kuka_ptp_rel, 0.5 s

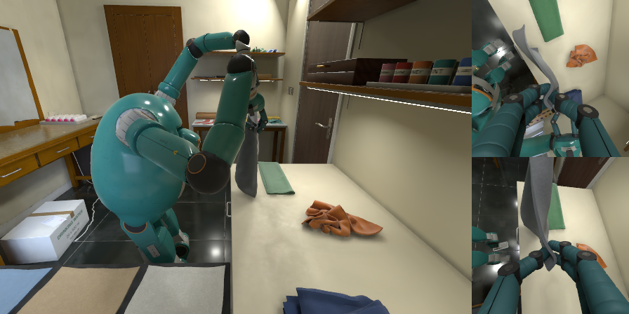R joints 61 67 -5 122 -80 97 -106, 400 -190 1176, 34 49 -80, 94 -21 27, 0, tips 0 -8 145, 12 4 147, -12 6 148. L joints 154 53 -115 90 -28 68 18, 419 9 1273, 12 -36 -93, 82 -48 30, 0, tips 0 4 145, 12 -5 147, -12 -1 145. Torso joints 482. Base. Camera 215 -911 1347, 15 92 -36, 99 -15 1

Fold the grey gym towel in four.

R: PTP_REL {A1 18.67, A2 4.31, A3 -15.57, A4 -7.46, A5 4.66, A6 4.63, A7 -5.16}
L: PTP_REL {A1 -1.15, A2 9.92, A3 0.83, A4 12.32, A5 -5.19, A6 -11.02, A7 17.42}
